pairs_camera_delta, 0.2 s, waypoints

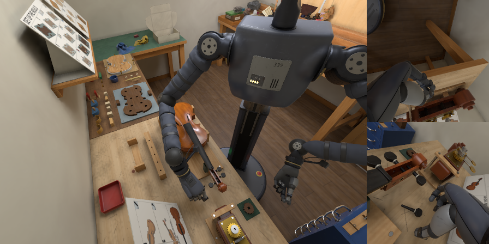R 61 317 765, 10 68 73, 64 52 -57, 44, tips 15 4 125, 15 82 116, 6 43 74, -10 41 66, -22 39 60. L 414 312 680, -48 66 -58, -6 -68 -73, 0, tips 15 -42 124, 23 -50 126, 6 -50 125, -10 -42 60, -22 -40 55. Base. Camera 1610, -6 -68 -73

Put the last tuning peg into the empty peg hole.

R: position x=+1 y=+0 z=+1 rotation rx=-0.1 ry=-1.2 rz=-1.0 grip=-15 thumb thumb_x=+0 thumb_y=+12 thumb_z=-18 index index_x=+1 index_y=-10 index_z=-9 middle middle_x=+0 middle_y=+0 middle_z=+0 ring ring_x=+0 ring_y=+0 ring_z=+0 little little_x=+1 little_y=+0 little_z=+0 | L: position x=+0 y=+0 z=+0 rotation rx=-0.4 ry=+0.1 rz=+0.3 thumb thumb_x=+1 thumb_y=-3 thumb_z=-1 index index_x=+0 index_y=+2 index_z=-2 middle middle_x=+0 middle_y=+1 middle_z=-1 ring ring_x=+0 ring_y=+0 ring_z=-1 little little_x=+1 little_y=+0 little_z=-1 | base forward=+0 left=+0 turn_left=+0.0
